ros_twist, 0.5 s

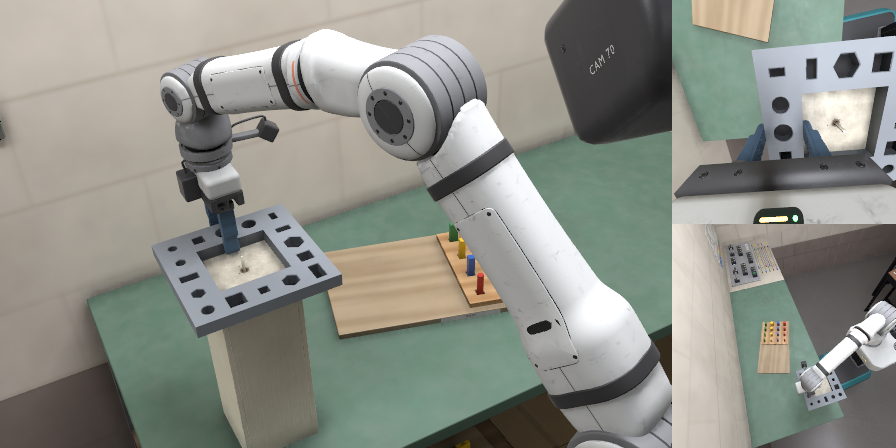R 661 158 1100, -1 -1 -100, -99 11 1, 50. Camera -229 483 1738, 72 -41 -56, -54 -84 -7

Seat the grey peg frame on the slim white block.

twist: {linear: {x: -0.001, y: 0.001, z: -0.003}, angular: {x: 0.00, y: -0.03, z: 0.00}}
gripper: {position: 0.065}
